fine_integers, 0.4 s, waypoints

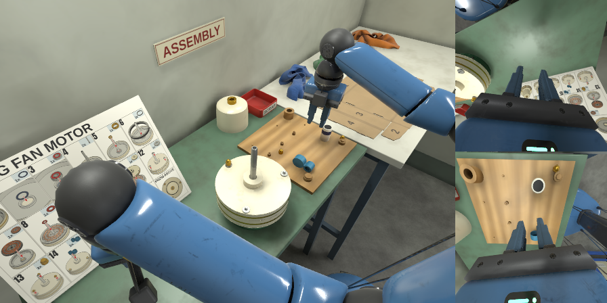R 451 -239 126, 1 -2 -100, -98 -20 -1, 25. L 440 340 176, 13 -7 -99, 50 87 0, 34. Base. Camera 198 372 618, 51 -49 -71, -72 -70 -3
45139,-23930,12647,24314,-19755,388,2532,43998,33967,17640,7748,28962,-583,3379,0,0,0

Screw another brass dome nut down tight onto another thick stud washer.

40538,-34155,8252,28488,-13258,17,2532,44009,33990,17645,7749,28966,-576,3378,14,12,1
